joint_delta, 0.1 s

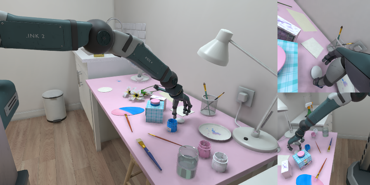R joints 75 85 42 16 0, 266 -736 45, 0 -1 -100, 25 -97 1, 61, tips 15 9 125, 21 84 125, 4 84 126. Torso joints 695. Camera -411 -247 470, 87 -34 -36, -36 -93 1

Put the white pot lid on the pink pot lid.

R500510490501500501t500500500i500500500m500500500
